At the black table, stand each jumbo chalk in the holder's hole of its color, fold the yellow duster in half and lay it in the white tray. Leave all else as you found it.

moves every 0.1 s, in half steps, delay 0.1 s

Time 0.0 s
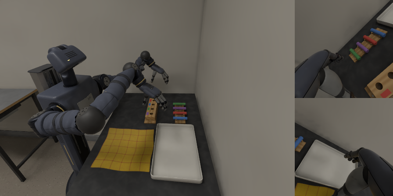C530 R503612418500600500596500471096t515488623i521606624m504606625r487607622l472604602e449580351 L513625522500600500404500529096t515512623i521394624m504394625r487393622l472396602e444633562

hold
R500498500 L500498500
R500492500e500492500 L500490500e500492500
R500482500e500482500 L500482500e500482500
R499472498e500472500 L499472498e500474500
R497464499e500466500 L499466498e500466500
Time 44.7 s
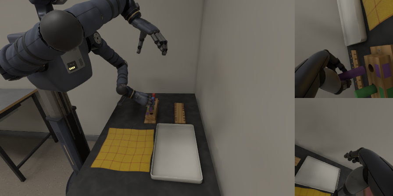C530 R503542418500600500596500471096t515488623i521606624m504606625r487607622l472604602e449510351 L495643469562560550438500578010t515471625i516439626m507455563r490457556l478458551e440595542

hold
hold
L503506501498500501500
L506512501496500501500
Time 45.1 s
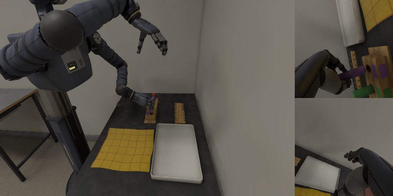C530 R503542418500600500596500471096t515488623i521606624m504606625r487607622l472604602e449510351 L495643469562561550437500578010t515471625i516439626m507455563r490457556l478458552e440595542

L509516506
L511516510
L511516510
L509514506
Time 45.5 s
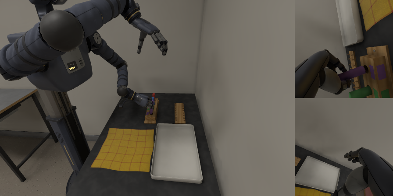C530 R503542418500600500596500471096t515488623i521606624m504606625r487607622l472604602e449510351 L498647470562561549437501578010t515471625i516439626m507455563r490457556l478458552e440595542

L500514500505500492500
L492514491512500485500
L485520488515500483500
L486524490514500481500e492526469
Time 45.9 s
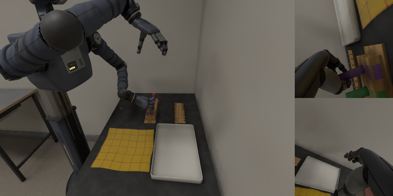C530 R503542418500600500596500471096t515488623i521606624m504606625r487607622l472604602e449510351 L497650470567553553437501578010t515471625i516439626m507455563r490457556l478458552e438599539

L491526494512500485500
L495524496508500490500t501489497
L496520498t501490498
L497512499
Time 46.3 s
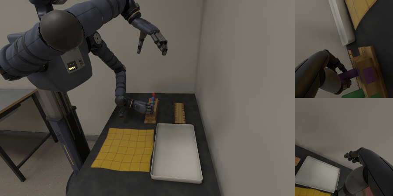C530 R503542418500600500596500471096t515488623i521606624m504606625r487607622l472604602e449510351 L496655469570544556437502578009t515471624i516439626m507455563r490457556l478458552e437602534

L499504498500500500500i501509498
hold
L500500500
hold
